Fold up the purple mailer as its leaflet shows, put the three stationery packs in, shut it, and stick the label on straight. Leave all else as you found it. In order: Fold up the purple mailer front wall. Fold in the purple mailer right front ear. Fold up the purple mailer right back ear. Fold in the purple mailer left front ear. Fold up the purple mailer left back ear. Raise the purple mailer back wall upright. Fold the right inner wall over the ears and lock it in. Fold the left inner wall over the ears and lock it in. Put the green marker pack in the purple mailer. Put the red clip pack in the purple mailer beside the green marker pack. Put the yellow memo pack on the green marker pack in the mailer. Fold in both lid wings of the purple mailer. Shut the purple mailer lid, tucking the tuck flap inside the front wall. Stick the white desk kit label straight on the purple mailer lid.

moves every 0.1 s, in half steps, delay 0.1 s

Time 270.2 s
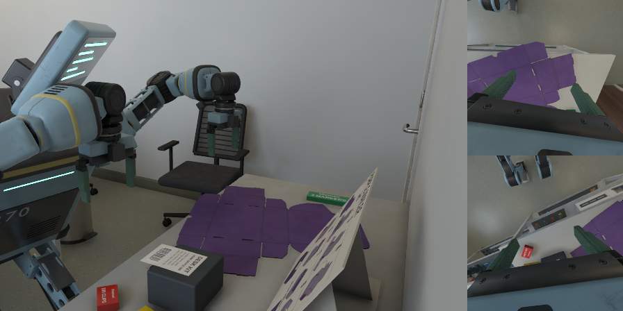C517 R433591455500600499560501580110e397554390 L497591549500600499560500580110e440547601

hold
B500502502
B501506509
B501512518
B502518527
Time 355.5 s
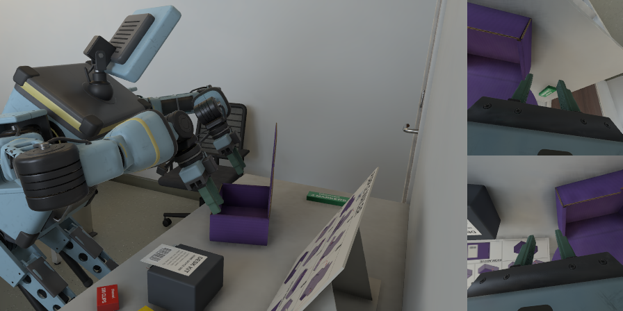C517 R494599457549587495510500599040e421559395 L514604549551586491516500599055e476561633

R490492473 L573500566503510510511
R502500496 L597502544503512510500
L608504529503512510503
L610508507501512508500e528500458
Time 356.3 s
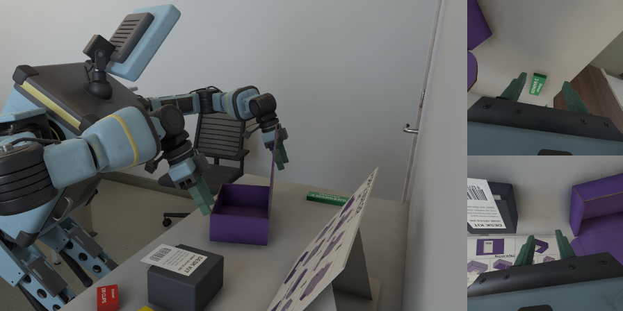C517 R491597451547588495510500599040e419559394 L554607560536592487532501595072e483564621

L576518462502506502500
L567516468502504502500
L551512472
L526508482500502500500
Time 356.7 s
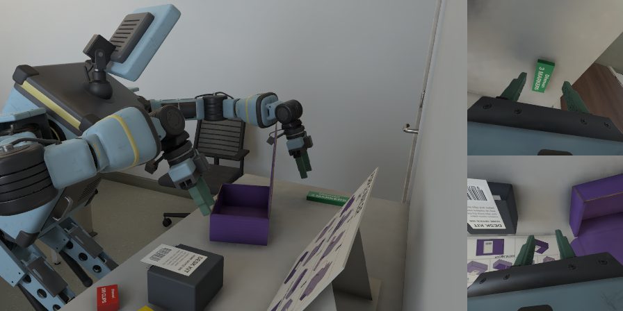C517 R491597451547588495511500599040e419559394 L571611553533594486536501593072e488566601

hold
hold
hold
hold
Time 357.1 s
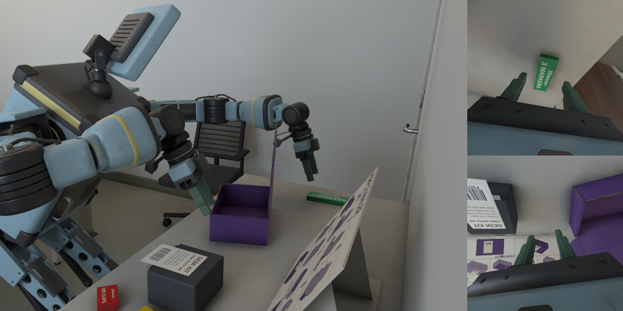C517 R491597451547588495510500599040e419559394 L572612552533593486537501593072e488566599

hold
L498500500
hold
hold
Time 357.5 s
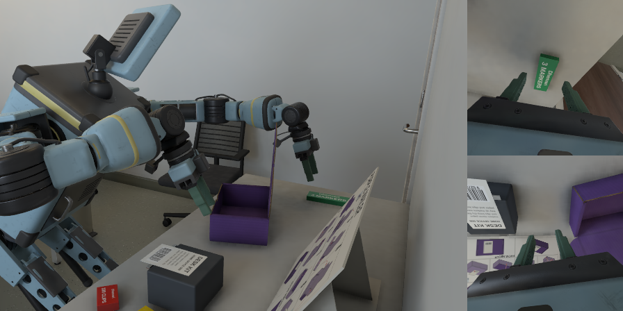C517 R491597451547588495510500599040e419559394 L572612552533593486537501593072e488566600

hold
L510530497
L521562494500500500496
L525574492
L525564492500500500496
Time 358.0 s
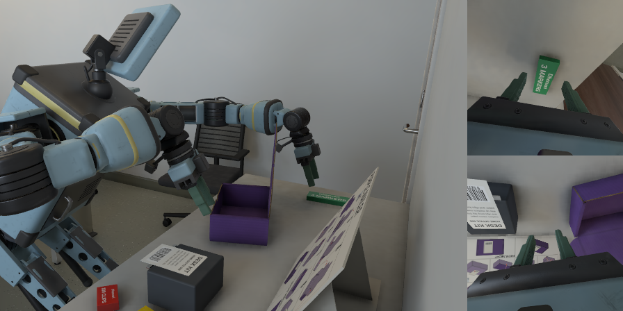C517 R491597451547588495511500599040e419559394 L575620551533594486537501593068e489572594

L516544495
L506522497
hold
L502502500
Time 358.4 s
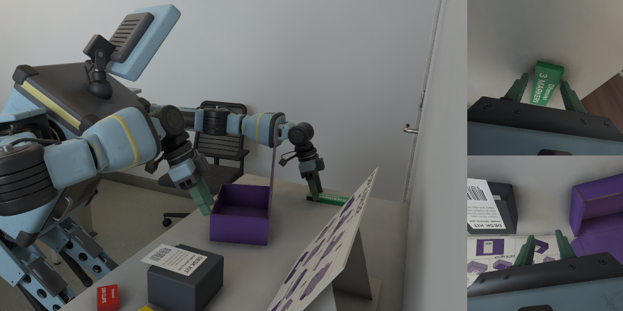C517 R491597451547588495510500599040e419559394 L578628550533594486537501593064e489575588

hold
L500500500500500500479
hold
L500500500
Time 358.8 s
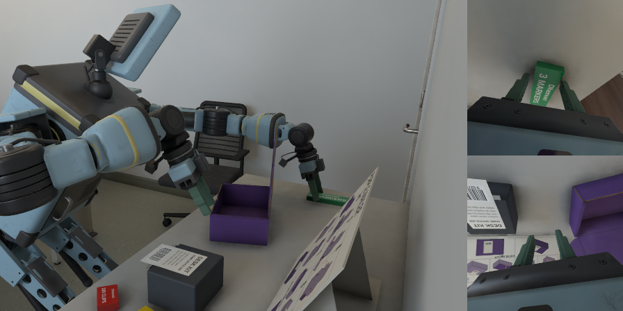C517 R491597451547588495510500599040e419559394 L578628550533593486537501593048e489575588

hold
hold
hold
L485468513e500478548
L470436525e499462584
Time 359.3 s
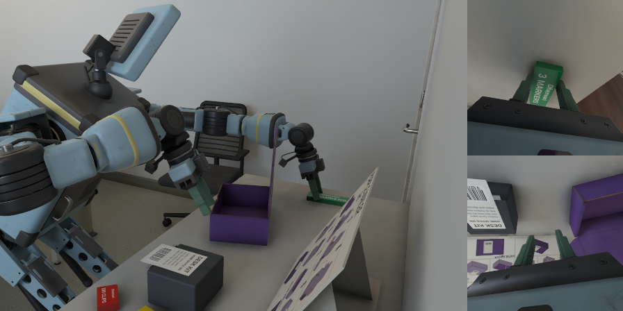C517 R491597451547588495510500599040e419559394 L578628550533594486537501593046e489573591

L453428534e491460600
L435442531
R500500498 L421454531
L407460534
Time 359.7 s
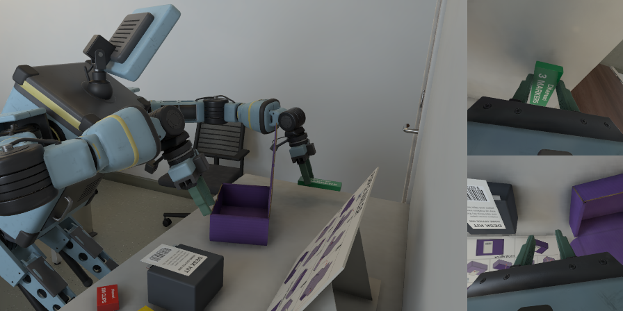C517 R491597451547588495510500599040e418559394 L566614556533593486537500593046e486566614

L397466535500502500500
L391470533e458486591
L389476529500504502500e457484579
L387484524500510502500e453492574
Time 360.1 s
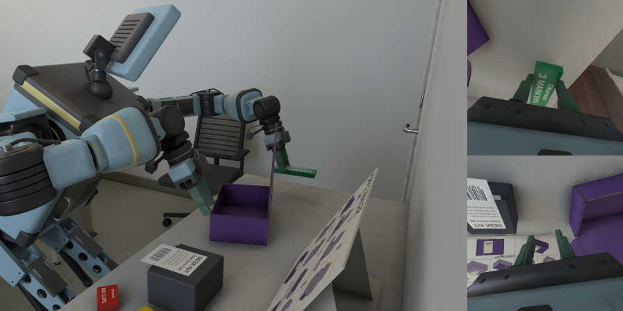C517 R491597451547588495510500599040e418559394 L544607563534593486538500593046e476563634

L386492518502516502500e454498566
L387494510502522502500e457500557
L392496497500534502500e462500547
L400498471500552502500
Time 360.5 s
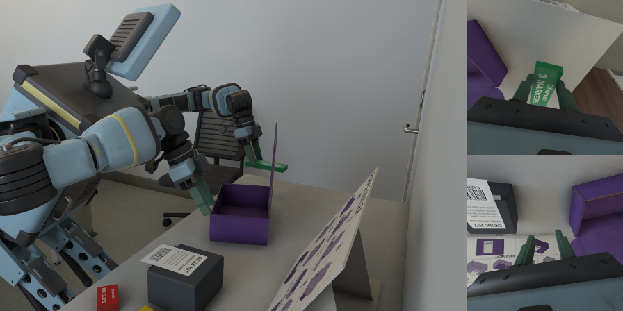C517 R491597451547588495510500599040e418559394 L520605567531593482550500586046e467563646

L417498459500558502500
L454498472500538500500
hold
hold
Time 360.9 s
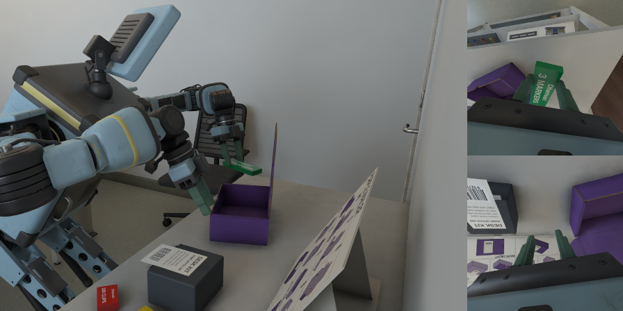C517 R491597450547588495510500599040e418559394 L506605561524593474574500567046e466564647

hold
hold
L500500450500530500500
L498500402500558500500
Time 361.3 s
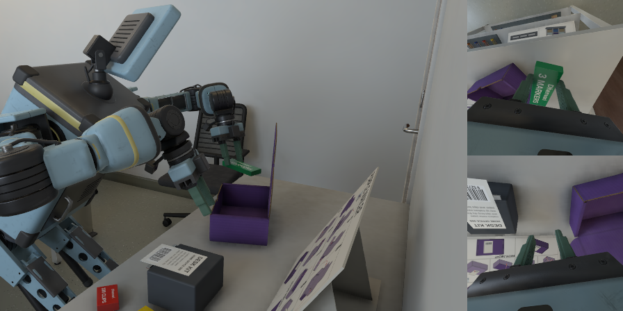C517 R491597451547588495510500599040e419559394 L506605557522593471580500560046e468564645

L500502384500568502500e562494415
L500502386500564500500
L500502386498556500500
L502504386500548500500
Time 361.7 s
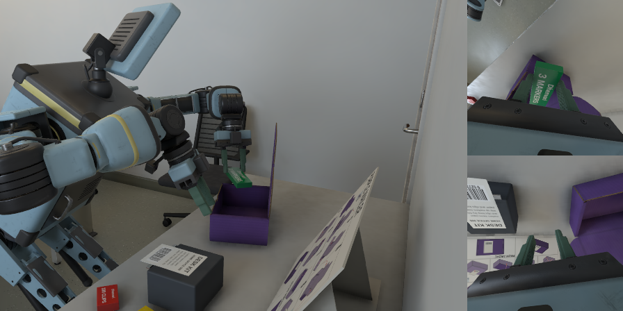C517 R491597451547588495510500599040e418559394 L506605532505594465599501517046e481564625

L505504390500540500500
L505512400498534500500e526502406
L502534428498524500500e516514433
L502556456498514498500e510528459
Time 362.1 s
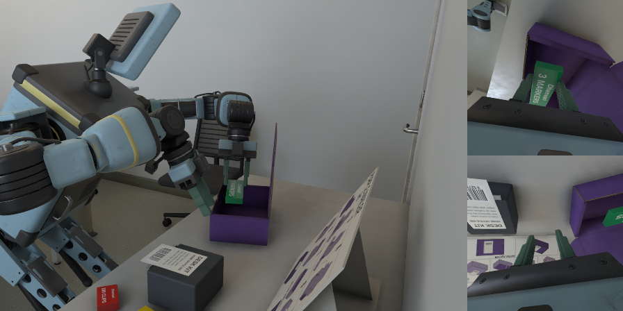C517 R491597450547588495511500599040e418559394 L507609511496593465600501491046e488566604

L502576482
L502578496
L500568502500500500500
L500550502500500500510
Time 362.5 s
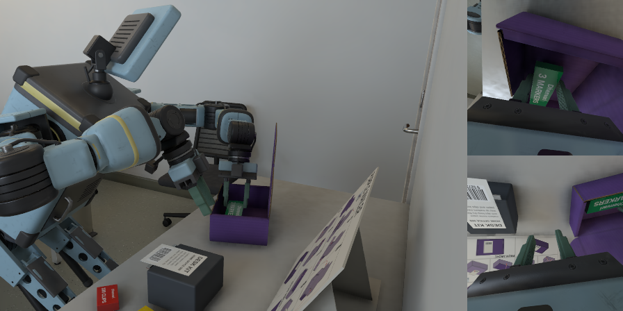C517 R491597451547588495510500599040e419559394 L507625508495593465599500488046e488574602

L500524500500500500500
L500508500
hold
hold
hold
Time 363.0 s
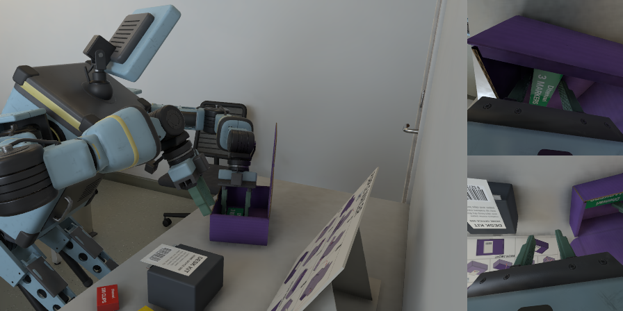C517 R491597451547588495510500599040e419559394 L507628508495593465599500488056e488576602

hold
hold
L500500502
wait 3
R465512469499492512508 L499452506e499472506
R427524438498482522517 L499404512e499446512
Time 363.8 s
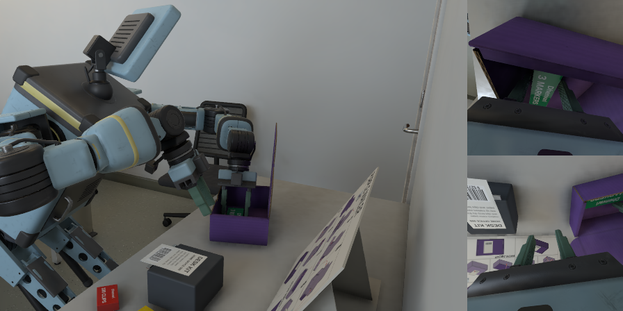C517 R490597450546589495509501600041e416560392 L507628509495593465599501488056e488574603

R410526422498478524500 L498388520500494498500e496440522
R412528424498478526509 L495408532500484500496e493454532
R416526427496478528500 L498436550498460498500e485464559
R416526427496478528509 L498466566496436498497e477472576
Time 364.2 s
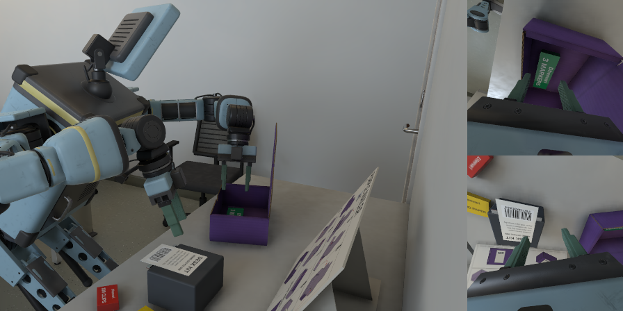C517 R472603434529596500493502600066e395564385 L507606514500593464600500498052e486563611

R414526426496478526500 L498480574494424495500
R412528426498478526509 L495486576494420495497
R414528424498478528500 L495488576494418495500
R422524429496480526500 L497488576494418495496
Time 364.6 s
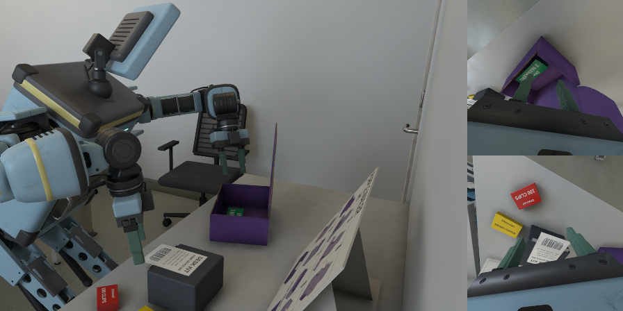C517 R453609418510600501476501597084e378567383 L506601531523591467585498552047e480559626

R449516458497488516500 L499486576494418495500e477484538
L497486578494418495497e477478534
L497486578494418495500
L498486572494424497500
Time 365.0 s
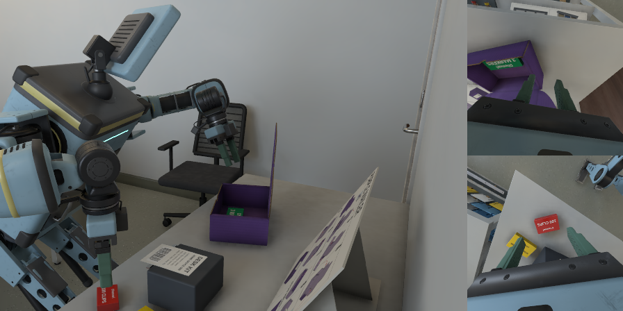C517 R444612410500600501469500595084e373569384 L505599545540589480547498588040e476557633

L498494544496452498500
R500500498 L499498514500482500500
hold
hold
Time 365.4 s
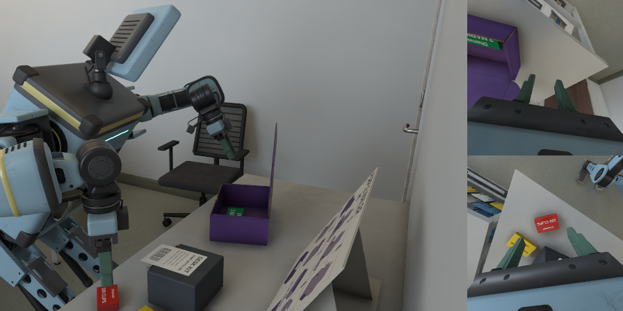C517 R444612410500600500469500595084e373569384 L505597555546588494511500599040e474555635

hold
hold
R500500502
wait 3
R496532504500498500500
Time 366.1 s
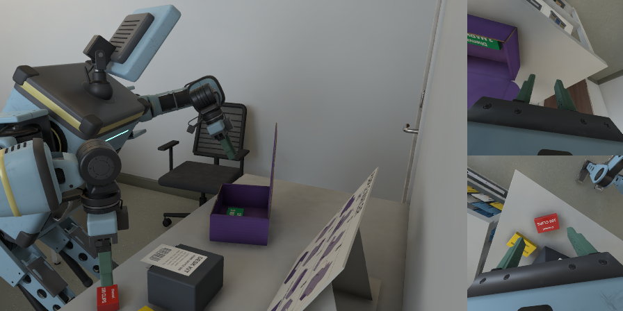C517 R444612410500600500469500595084e373569384 L505597555546588494512500599040e474555635

R493566507500498500496
R494578505
R496570504500500500496
R496546502
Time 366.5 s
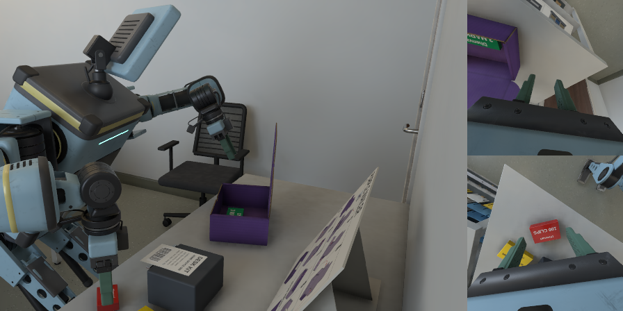C517 R443626412500600500468500595076e371570384 L505597555546589494512500599040e474555635

R498522502
R500508500
hold
hold
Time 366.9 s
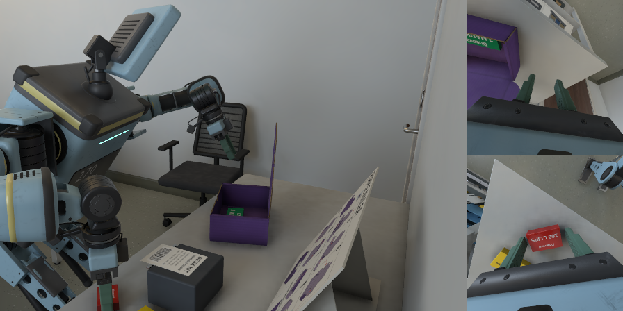C517 R443630412500600500468500595076e371571384 L505597555546589494512500599040e474555635

R500500500500500500478
hold
hold
hold
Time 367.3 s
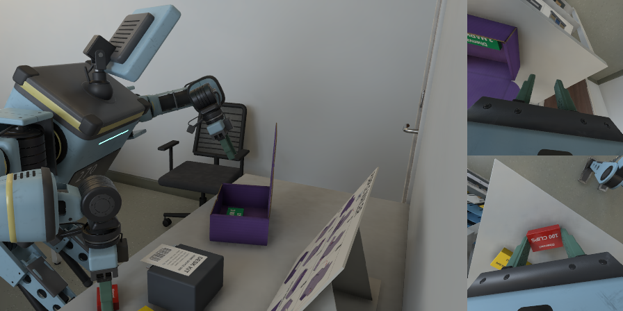C517 R443630412500600500468500595059e371571384 L505597555546589494512500599040e474555635

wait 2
R497448506
R495398512
R500386518
R514404527500502500500
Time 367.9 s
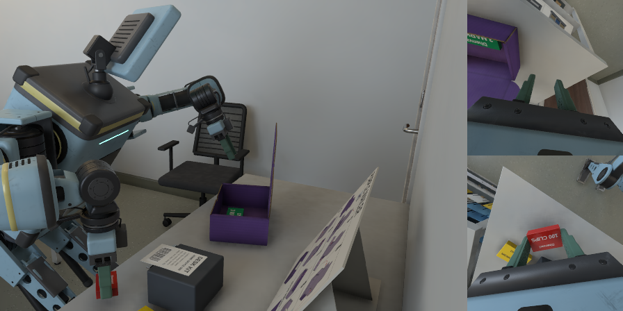C517 R442616413501600500468500595058e372569384 L505597555546588494512500599040e474555635

R544438548500506498500e570474498 Le498500500
R571470566500510496500e596470502
R588488578501512494500e612474510
R591498582503512494500e617480520
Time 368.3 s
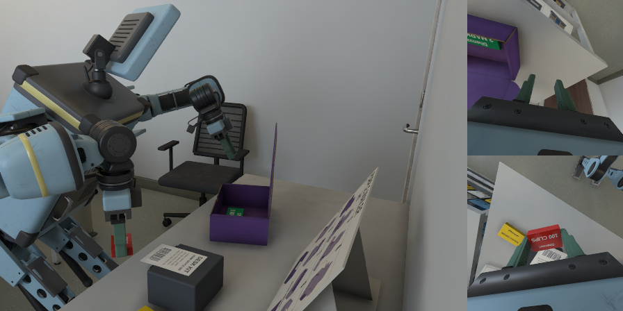C517 R453604425502600500473501596058e392563384 L505597555546588495512500599040e474555635

R593500582503512494500e616484528
R593500582503512492500e611484538
R593500584501512492500e607482545
R593500582501512494500
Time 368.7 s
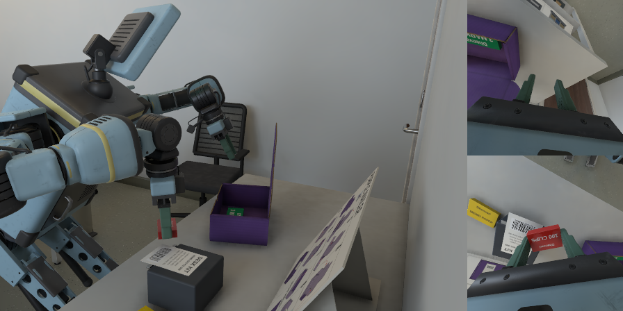C517 R473604442507600500483501598058e417560393 L505597555546589495512500599040e474555635

R595500582501512494500
R593500582501512492500
R591500586503512492500
R587500588503512492500
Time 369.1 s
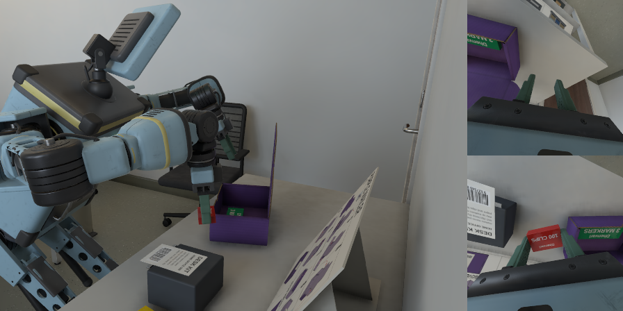C517 R493604461511599499492501600058e438558408 L505597555546589495512500599040e474555635

R574500595501512492500e571488586
R561502604501512492500
R553502611501512492500
R550504615501512494500
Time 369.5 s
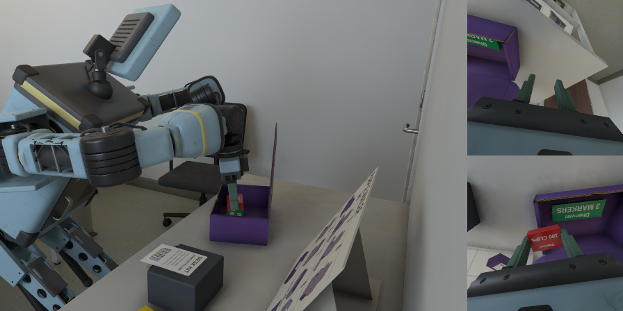C517 R509604482515599499501501600058e452557427 L505597555546589495512500599040e474555635

R549504613501512494500
R545510606501512494500
R535530581503510494500
R523554554
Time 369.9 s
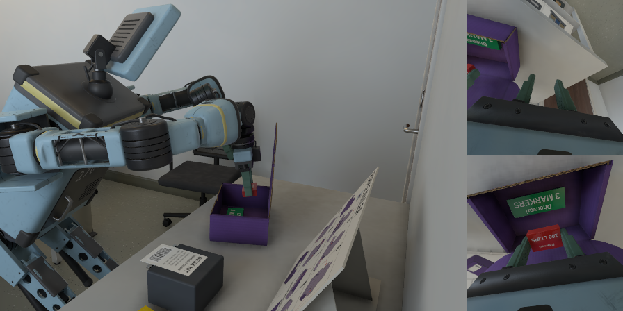C517 R519606506519598497510501599058e461558449 L505597555546589495512500599040e474555635

R514576525500502496500
R505584506
R500576500
R500556498500500500510
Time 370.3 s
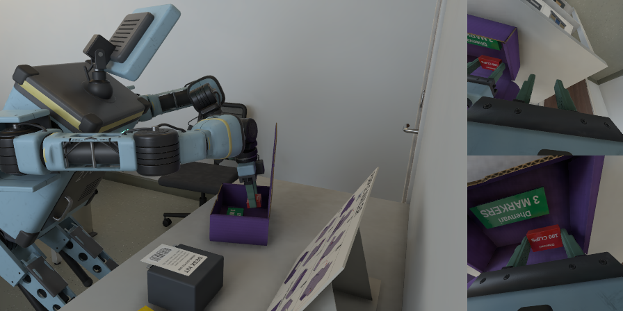C517 R521623511521598497512500599058e462567452 L505597555546589494512500599040e474555635

R500530500
hold
hold
hold
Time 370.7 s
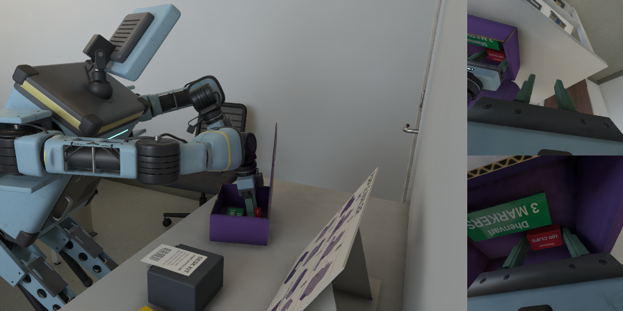C517 R521628511521598497512500599068e462569453 L505597555546588494512500599040e474555635

hold
R496450500
R492404497
R489392487502506500500
R482414470502514502503e488446473
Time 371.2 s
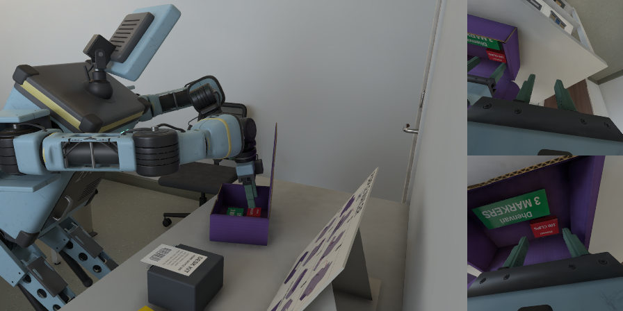C517 R520612510521598497514500599068e461561451 L505597555546588494512500599040e474555635

R475444440504530502500
R465474413504544502500
R461492396506550505500
R459496390506552505504
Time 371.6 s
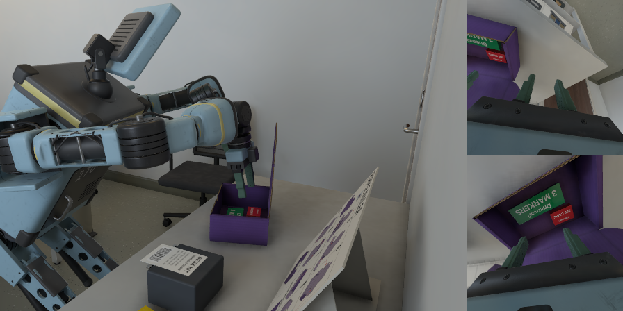C517 R513604493518598495541497591072e456555435 L505597555546589494512500599040e474555635

R457498390506554503500
R455500390506554503500
R453502392506554505500
R451504393506554505500
